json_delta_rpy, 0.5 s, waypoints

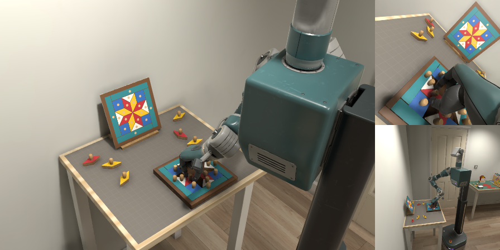R 344 -67 37, 2 -1 -100, 100 -5 2, 7, tips 15 31 124, 15 61 126, 7 45 65, -10 42 58, -22 41 52. Camera -163 673 923, 46 -65 -61, -80 -60 3

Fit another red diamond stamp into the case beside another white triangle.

{"arm": {"position": {"x": 14.7, "y": 6.0, "z": 32.6}, "rotation": {"roll": 0.1, "pitch": 0.4, "yaw": 0.2}, "grip": 0.17, "thumb": {"thumb_x": 0.5, "thumb_y": -6.0, "thumb_z": 0.0}, "index": {"index_x": -0.2, "index_y": 6.8, "index_z": -0.2}, "middle": {"middle_x": 0.0, "middle_y": 0.4, "middle_z": 5.7}, "ring": {"ring_x": 0.0, "ring_y": -3.1, "ring_z": 4.9}, "little": {"little_x": 0.8, "little_y": -2.9, "little_z": 5.1}}}
